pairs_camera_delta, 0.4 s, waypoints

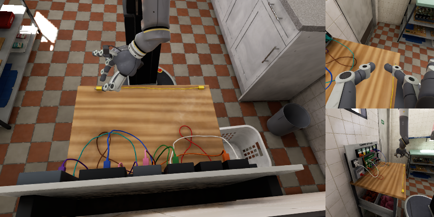R -220 -102 712, -72 51 48, -31 -85 44, 24, tips 0 -24 175, 30 125 157, 0 22 178, -30 124 157. Camera 1565, 11 -47 -88

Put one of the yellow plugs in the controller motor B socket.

position x=-24 y=-12 z=+117 rotation rx=-2.8 ry=+12.8 rz=+24.1 grip=+1 thumb thumb_x=+0 thumb_y=+0 thumb_z=+0 index index_x=+0 index_y=+1 index_z=-1 middle middle_x=+0 middle_y=+0 middle_z=+0 ring ring_x=+0 ring_y=+0 ring_z=+0
